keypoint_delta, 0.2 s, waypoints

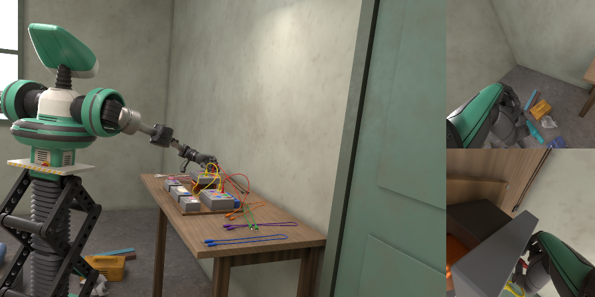R -7 416 1814, 46 17 -87, 85 19 49, 8, tips 17 30 107, 18 62 108, 6 45 66, -10 42 59, -22 41 53. L -858 267 1988, 30 95 -2, -7 0 -100, 10, tips 18 -29 106, 18 -64 108, 6 -43 74, -10 -40 66, -21 -39 60. Base. Camera 545, 2 16 99, 100 -9 0

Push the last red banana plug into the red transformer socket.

R503483498497534507491526501t500501500i500500500m500500506r500499506l501498506 L500499500500501505499501496t500500500i500500500m500500500r500500499l500500499 B500500500
